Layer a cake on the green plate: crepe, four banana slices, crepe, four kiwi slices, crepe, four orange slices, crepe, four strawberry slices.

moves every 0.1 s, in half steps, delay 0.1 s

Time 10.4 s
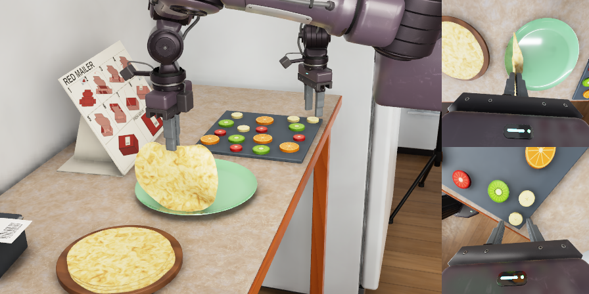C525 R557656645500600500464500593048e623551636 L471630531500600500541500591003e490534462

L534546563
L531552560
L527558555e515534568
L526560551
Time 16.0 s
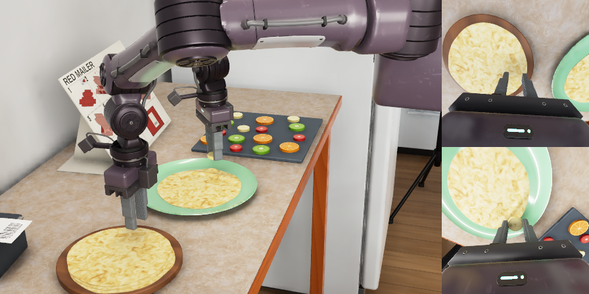C525 R488652568501600500464500593031e546555609 L454652497500600500541500591029e490546442

R432508424
R432518424
R438528432
R462534457 L503498500
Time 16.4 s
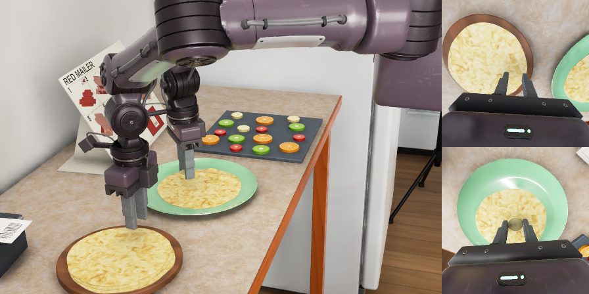C525 R472656550501600500464501593031e534559586 L454652496500600500541500591029e490546442

R484534484500500503516
R498522501
hold
hold
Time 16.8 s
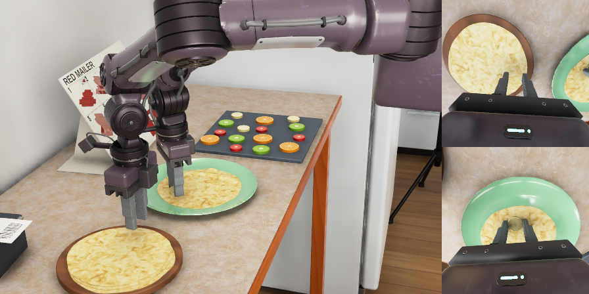C525 R468662546500600500464500593032e532564572 L454652497500600500541500591029e490546442

hold
hold
hold
R504498502
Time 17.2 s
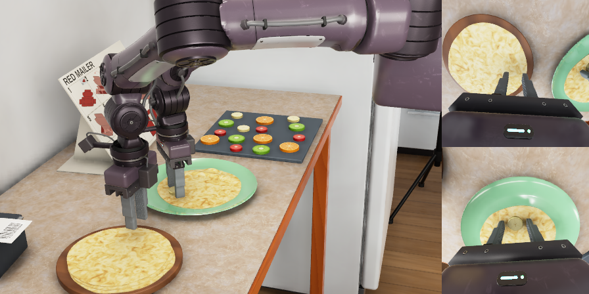C525 R468662546500600500464500593047e532564572 L454652496500600500541500591029e490546442

hold
hold
hold
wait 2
R510500502 L504496502
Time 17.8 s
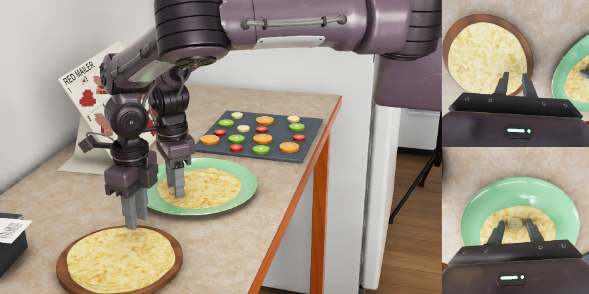C525 R468662546500600500464500593047e532564572 L454652496500600500541500591029e490546442

R511500504 L504496505
hold
hold
hold
